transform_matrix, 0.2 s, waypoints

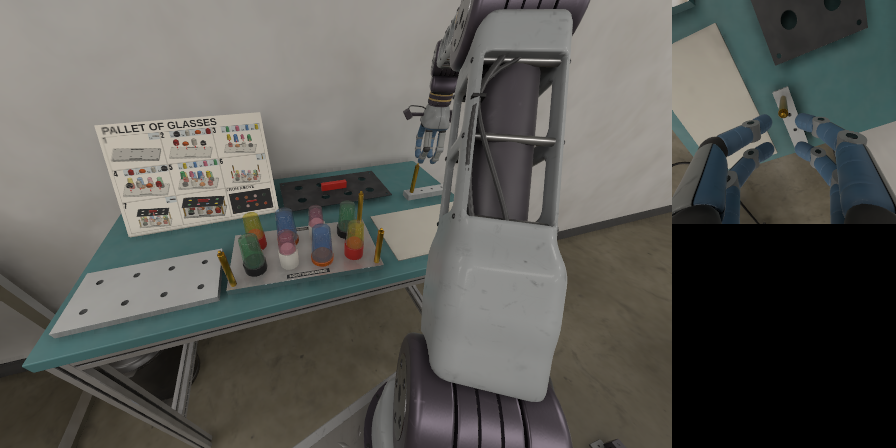R 778 -461 147, 0 0 -100, 83 -56 0, 25, tips 18 -20 146, 18 20 147, -18 20 146, -18 -20 147. Base. Camera 300 146 467, 66 -39 -64, -51 -86 0
matrix: 0.557 0.830 0.005 0.778 0.830 -0.557 -0.001 -0.461 0.002 0.004 -1.000 0.147; gripper: 0.025; thumb: 0.018 -0.020 0.146; index: 0.018 0.020 0.147; middle: -0.018 0.020 0.146; ring: -0.018 -0.020 0.147
base: 0.000 0.000 0.000

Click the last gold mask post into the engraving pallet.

matrix: 0.558 0.830 0.005 0.777 0.830 -0.558 -0.001 -0.461 0.002 0.004 -1.000 0.136; gripper: 0.016; thumb: 0.018 -0.015 0.145; index: 0.018 0.013 0.145; middle: -0.018 0.013 0.144; ring: -0.018 -0.013 0.145
